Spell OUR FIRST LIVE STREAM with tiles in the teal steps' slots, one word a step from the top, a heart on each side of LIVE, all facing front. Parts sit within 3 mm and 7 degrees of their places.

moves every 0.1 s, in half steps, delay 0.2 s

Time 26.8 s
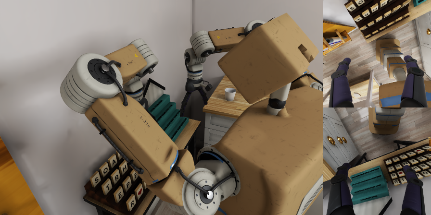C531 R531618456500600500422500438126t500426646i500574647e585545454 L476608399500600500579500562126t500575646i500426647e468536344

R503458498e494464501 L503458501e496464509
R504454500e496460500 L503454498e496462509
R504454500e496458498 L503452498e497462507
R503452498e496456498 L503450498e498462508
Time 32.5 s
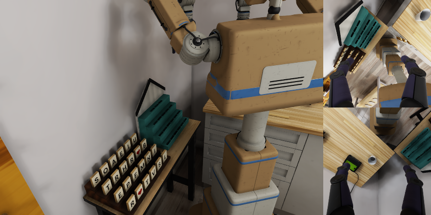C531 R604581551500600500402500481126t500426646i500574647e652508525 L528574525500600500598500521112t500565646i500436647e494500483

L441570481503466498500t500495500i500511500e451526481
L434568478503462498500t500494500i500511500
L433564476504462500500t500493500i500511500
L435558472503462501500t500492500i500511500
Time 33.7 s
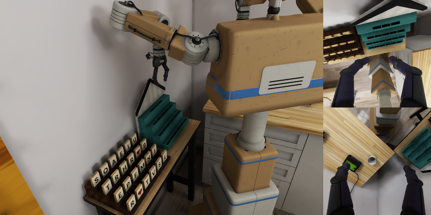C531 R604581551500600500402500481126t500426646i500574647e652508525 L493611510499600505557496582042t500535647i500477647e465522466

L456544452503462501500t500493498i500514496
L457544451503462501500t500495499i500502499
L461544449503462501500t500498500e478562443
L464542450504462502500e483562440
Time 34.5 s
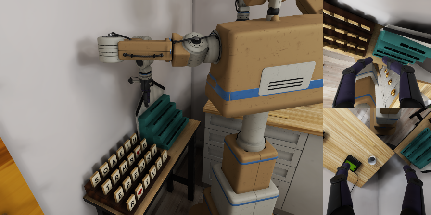C531 R604581551500600500402500481126t500426646i500574647e652508525 L475631490496600508505492600022t500520646i500482646e455545442

L477544444503462501500e506522442
L478544443503462501500e508508445
L481544439503460501500e510506441
L484542441504462502500
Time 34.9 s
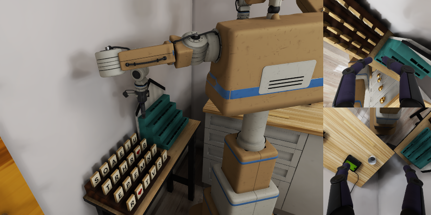C531 R604581551500600500402500481126t500426646i500574647e652507525 L469641479494600508478491597022t500520646i500481646e456553428

L486544440504462502500
L491546440503462501500
L492548439503460501500e510490470
L495548439504460500500e508480483
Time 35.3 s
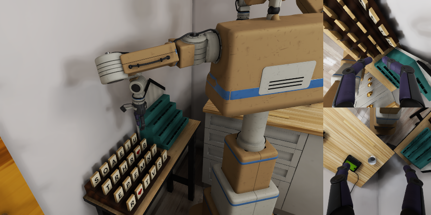C531 R604581551500600500402500481126t500426646i500574647e652508525 L466649469492599508456489589022t500520646i500481646e459555417

L498548440504462500500e502478492
L500552441504462500500e498486501
L503552444504462500500e493492519
L505550447503464501500e487498532
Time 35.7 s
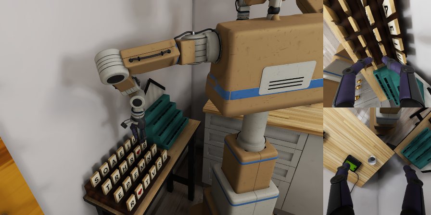C531 R604581551500600500402500481126t500426646i500574647e652508525 L464660456490599507432488573022t500520646i500481646e461552413

L506548454503470501500e484506546
L506542465503476501500e488516548
L506536472503482501500e489518542
L505526482503488501500e492518533
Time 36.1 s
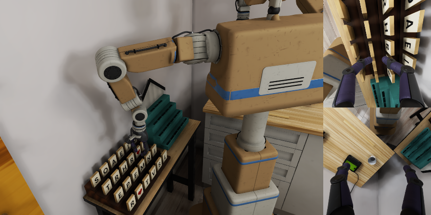C531 R604581551500600500402500481126t500426646i500574647e652508525 L464673445488599506416486552022t500520646i500481646e458551419

L505516490502494499500e496514524
L505506497
hold
L502498499
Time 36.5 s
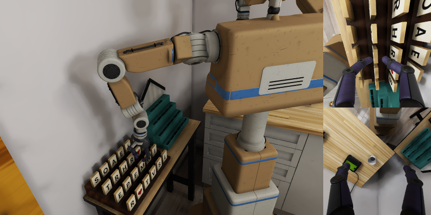C531 R604581551500600500402500481126t500426646i500574647e652508525 L465678442488599506412486545022t500520646i500481646e457555425

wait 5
L505494497
hold
hold
hold
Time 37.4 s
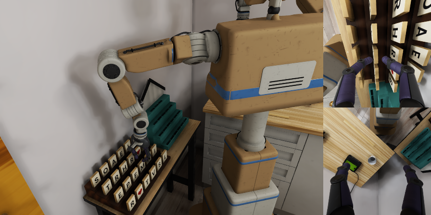C531 R604581551500600500402500481126t500426646i500574647e652508525 L465678442488599506412486545022t500520646i500481646e457555426

L503508501
L504520500
L504526500
L503526501t500495500i500505500e502526525
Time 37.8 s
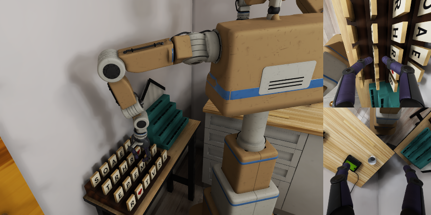C531 R604581551500600500402500481126t500426646i500574647e652508525 L465678442488599506412486545022t500520646i500481646e456555427

L502518499e501522513
L504510495t500495500i500505500e502514503
Lt500495500i500505500
Lt500495500i500505500
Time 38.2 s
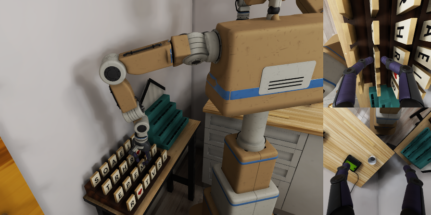C531 R604581551500600500402500481126t500426646i500574647e652508525 L466684442488599506412487545015t500516646i500484647e456560432

Lt500499500i500502500
L502496499t500496498i500506497
L502488499t500492496i500512494
L502474499t500489495i500516493
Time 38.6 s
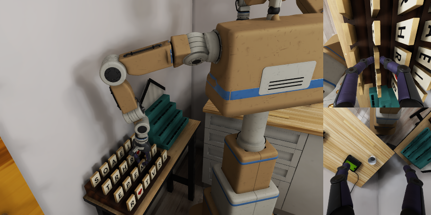C531 R604581551500600500402500481126t500426646i500574647e652508525 L466685442488599506412486545009t500513647i500487647e456561432

L502456499
L502442496
L502436496
Re496502500 L503438498e508450464
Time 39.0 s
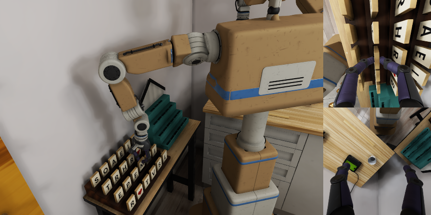C531 R604581551500600500402500481126t500426646i500574647e652508525 L466680442488599506412486545007t500512646i500488646e456557428

L510444508
L518450517
L527460535
L534470550
